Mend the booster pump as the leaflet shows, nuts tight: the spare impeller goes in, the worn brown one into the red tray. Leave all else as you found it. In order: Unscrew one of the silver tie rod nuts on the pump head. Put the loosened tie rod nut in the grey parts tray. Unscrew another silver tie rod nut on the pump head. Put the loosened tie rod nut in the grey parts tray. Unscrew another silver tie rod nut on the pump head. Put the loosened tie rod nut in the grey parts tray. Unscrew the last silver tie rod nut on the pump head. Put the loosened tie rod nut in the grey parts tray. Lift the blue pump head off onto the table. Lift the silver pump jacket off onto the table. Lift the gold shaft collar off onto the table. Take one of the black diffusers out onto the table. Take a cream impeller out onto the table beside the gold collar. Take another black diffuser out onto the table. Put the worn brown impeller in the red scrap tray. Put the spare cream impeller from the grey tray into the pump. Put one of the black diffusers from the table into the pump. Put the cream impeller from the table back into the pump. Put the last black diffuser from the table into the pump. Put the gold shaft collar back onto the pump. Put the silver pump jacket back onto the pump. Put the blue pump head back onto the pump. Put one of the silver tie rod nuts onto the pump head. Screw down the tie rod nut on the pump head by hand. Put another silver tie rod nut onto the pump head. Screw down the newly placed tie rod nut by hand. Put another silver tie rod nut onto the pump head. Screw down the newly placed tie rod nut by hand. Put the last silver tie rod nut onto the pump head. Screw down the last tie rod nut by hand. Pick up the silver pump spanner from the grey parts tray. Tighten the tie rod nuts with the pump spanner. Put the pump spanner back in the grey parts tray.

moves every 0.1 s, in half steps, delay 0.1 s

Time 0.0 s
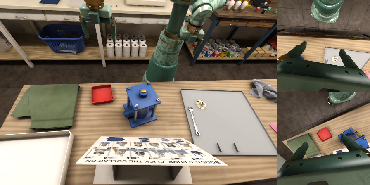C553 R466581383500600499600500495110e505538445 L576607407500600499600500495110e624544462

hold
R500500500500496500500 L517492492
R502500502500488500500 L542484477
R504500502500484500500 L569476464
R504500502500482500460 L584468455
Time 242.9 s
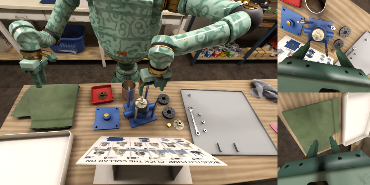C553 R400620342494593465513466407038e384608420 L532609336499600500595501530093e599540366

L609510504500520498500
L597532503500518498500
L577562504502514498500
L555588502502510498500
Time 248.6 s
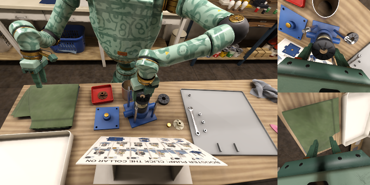C553 R399620342494593465513466407038e384608420 L518623336500600500592500538071e584546356

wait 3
L500524502
L500546502
L500548502
L500534500
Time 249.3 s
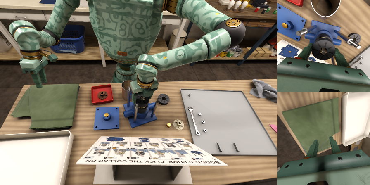C553 R400620342494593465513466407038e384608420 L518630336500600500592500538071e583551355

L500526502
L500520502
L500512502
hold
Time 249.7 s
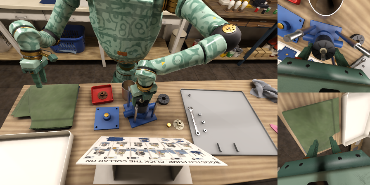C553 R399620343494593465513466407038e384608420 L518634336500600500592500538071e582553355

hold
L500506500500498500521
hold
hold
hold
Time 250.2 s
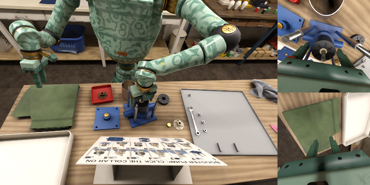C553 R399620342494593465513466407038e384608420 L517635336500600500592500539092e582554355

L502492502
L502464502
L500434500
L498410500
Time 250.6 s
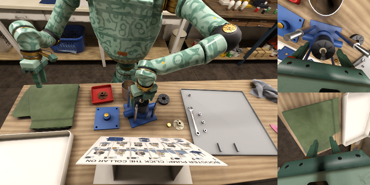C553 R400620342494593465513466407038e384608420 L518630336500600500592500539092e583549356

L504400500500502500500
L527406493500504500500
L553418484502508500500
L578440477502512500500
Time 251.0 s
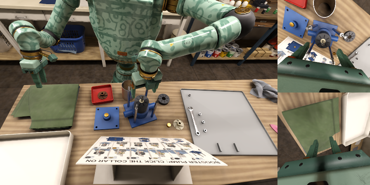C553 R399620342494593465513466407038e384608420 L521611335500600499593501537092e589538360

L592456474502514500460
L599466471500514498460
L599466471500514498460
L599466471500514500485
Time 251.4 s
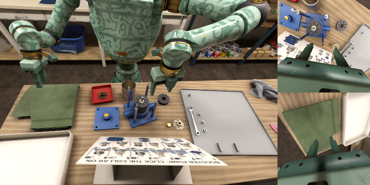C553 R400620342494593465513466407038e384609420 L540601329500600500596500527052e602537369

L599466471502514500500
L601468471502514498500
L597474471500514498500
L580500477500512498500
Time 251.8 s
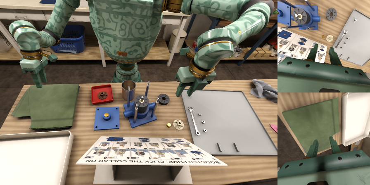C553 R400620342494593465513466407038e384608420 L561594323500600500599500517038e610538377

L559534484500508498500
L533570490
L512596497
L502606502
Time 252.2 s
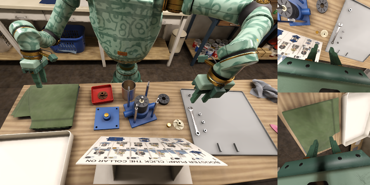C553 R400620342494593465513466407038e384608420 L571604320500600500599500512038e612544379

L500608502
L500608502
L500608502
L498602502
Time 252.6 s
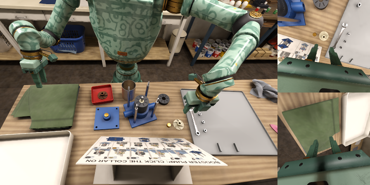C553 R400620342494593465513466407038e384608420 L571626320500600501599499513038e610553377

L498594502
L498574502
L500550502
L500524500
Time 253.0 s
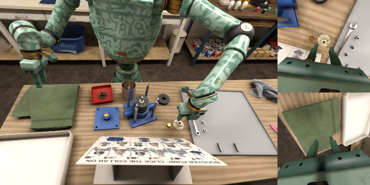C553 R400620342494593465513466407038e384608420 L571644320500600501599500512038e607560374

L500508500
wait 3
L500500502
hold
hold
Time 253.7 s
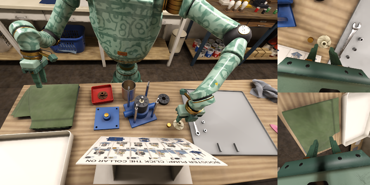C553 R400620342494593465513466407038e384608420 L571646320500600500599500513038e607560374

hold
L502526502e493506495
L504550504500502500500e489516491
L502554502
L500542502
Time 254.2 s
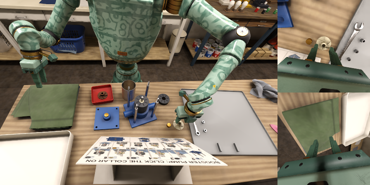C553 R400620342494593465513466407038e384609420 L572653320500600500599500512038e605563373

L500522500
L500508502
hold
L500498500500500500462
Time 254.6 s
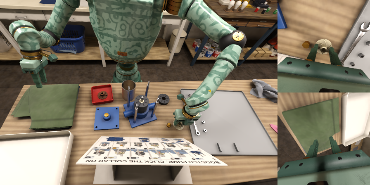C553 R399620342494593465513466407038e383609420 L572658320500600500599500512038e604565373

L500498500
hold
hold
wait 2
L500466500
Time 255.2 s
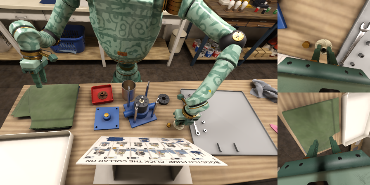C553 R400620342494593465513466407038e384609420 L572658320500600500599500512021e604565373

L500430500
L498404500
L498394502
L500388500
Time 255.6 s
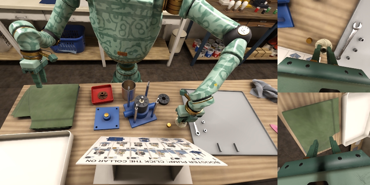C553 R400620342494593465513466407038e384609420 L572643320500600500599500512021e609557376

L500388500
L492388503502498500500
L481394506e505452506
L451416513502494500500
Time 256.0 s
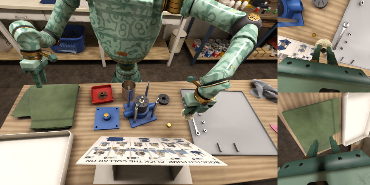C553 R400620342494593465513466407038e384609420 L571619320500600500599500513021e612548378

L422440523502488500500
L402460527500486500500
L397472529500486500500
L393482532500484500500
